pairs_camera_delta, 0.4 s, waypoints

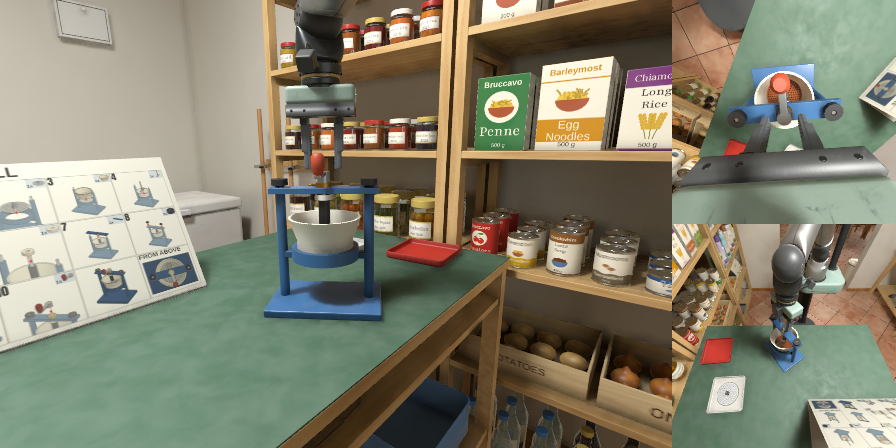R -22 -106 612, 2 97 23, -99 0 10, 40. Base. Camera 292, -2 -97 -22

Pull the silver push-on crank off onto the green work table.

position x=+0 y=+15 z=+3 rotation rx=+0.1 ry=+0.0 rz=+0.0 | base forward=+0 left=+0 turn_left=+0.0
